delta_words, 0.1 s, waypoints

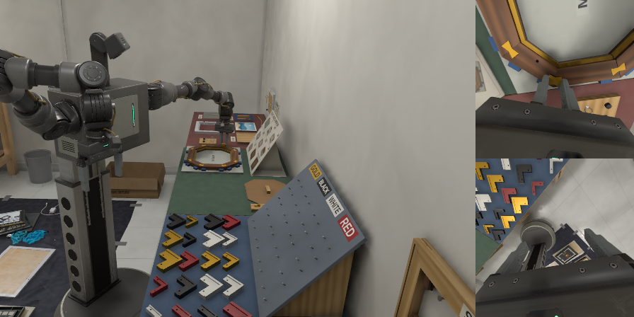R -362 471 985, 0 100 0, -49 0 -87, 110. L -50 786 2244, 0 100 0, -94 0 34, 23. Base. Camera 1643, 2 37 93, 100 -5 0

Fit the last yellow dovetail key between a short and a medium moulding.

R right 0 tipaway 0 L down 6 tipaway 0 close 3 B500500500
